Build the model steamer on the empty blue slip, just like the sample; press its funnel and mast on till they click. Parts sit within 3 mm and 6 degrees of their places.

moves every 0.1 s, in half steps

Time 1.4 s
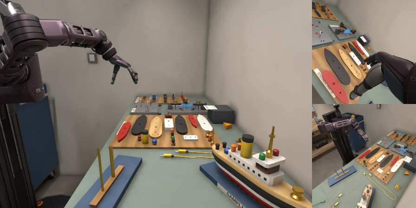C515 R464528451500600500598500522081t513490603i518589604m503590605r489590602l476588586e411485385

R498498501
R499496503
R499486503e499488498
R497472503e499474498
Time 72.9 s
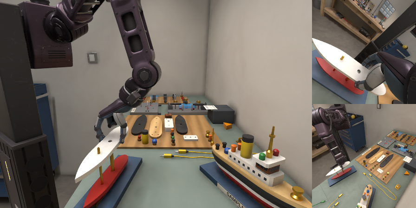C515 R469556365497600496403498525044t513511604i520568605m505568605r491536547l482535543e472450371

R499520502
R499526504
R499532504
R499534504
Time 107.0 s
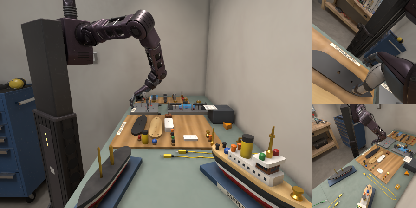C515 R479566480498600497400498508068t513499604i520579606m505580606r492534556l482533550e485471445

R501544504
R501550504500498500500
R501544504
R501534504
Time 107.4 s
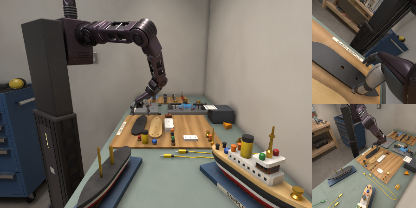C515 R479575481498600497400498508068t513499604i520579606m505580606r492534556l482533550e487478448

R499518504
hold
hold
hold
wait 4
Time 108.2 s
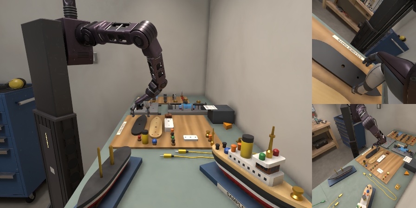C515 R479577481498600497400498508068t513499604i520579606m505580606r492534556l482533550e487480449

R500510500
R500522500
R500528500
R499528502
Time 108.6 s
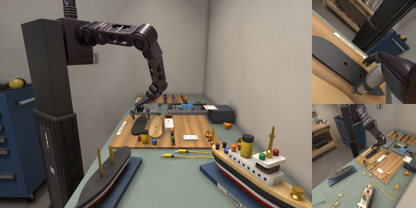C515 R479581481498600497400498508068t513499604i520579606m505580606r492534556l482533550e488483450

R499522502
R498518501
R498510501
hold
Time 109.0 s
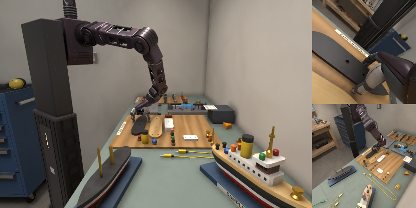C515 R479584481498600497400498508068t513499604i520579606m505580606r492534556l482533550e488486451

R499500502
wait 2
Rt500506500i500496500m501496500
hold
Rt500506500i500496500m500496500
Rt500505500i500496500m500495500
Rt500505500i500496500m500495500
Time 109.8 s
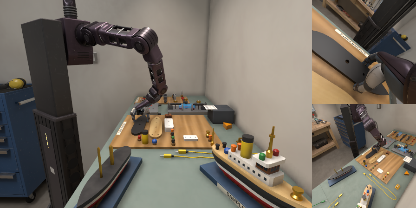C515 R479584481498600497400498508057t513505604i520575605m505575606r492534556l482533550e488486451

Rt499500500i500501500m500495500
Rt500505500i500498500m500498499
Rt501517499i499493500m500493499r500500498l500500498
Rt502528496i499487500m500488498
Rt502530494i499485499m499486497r500500497l501500498
R498490501t502530494i499484499m499484497l501500498
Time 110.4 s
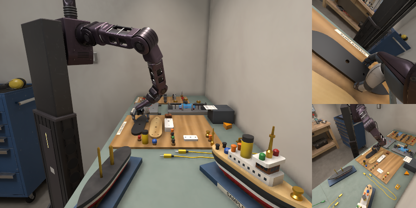C515 R479584481498600497400498508053t513508604i520574606m505574605r492534553l482533548e488486451

R498476501r500500498
R500462500500502500500r500500498l500500498
R502460501500504500500r500500498l500500498
R508464502500512500500
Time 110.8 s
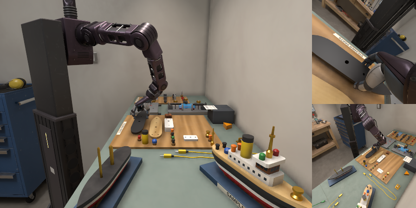C515 R480578481498600497400498509053t513508605i520574605m505574605r492533551l482533546e488481449

R516470502498520499500r500500498l500500498
R524472503498528501500
R529472502498534501500
R532470503500540500500r500501498l500501499
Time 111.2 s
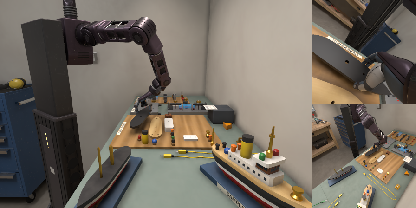C515 R484572481497600496404498526053t513508605i520574605m505574605r492533549l482533544e487476447

R532468503500542500500
R534466504500542500500
R534466504498542499500
R534468504498540499500
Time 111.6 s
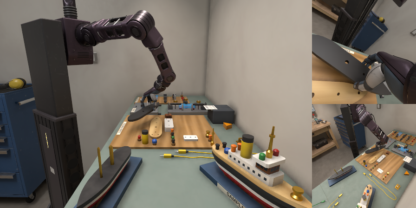C515 R491566482496600497415498553053t513508605i520574605m505574605r492534548l482534544e485471445

R533468501500540500500
R533468501499542502500r500501499l500501499
R533468501499542502500
R532468503499542502500
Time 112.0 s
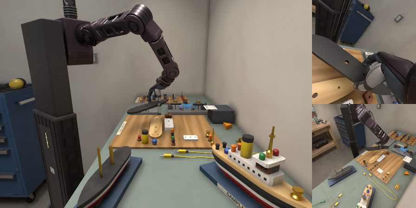C515 R498560482495600498434498575053t513508605i520574605m505574605r492535547l482535543e483466443

R532466503498540499500
R534466504498540499500
R534466504500540500500e487486488
R534468504500542500500
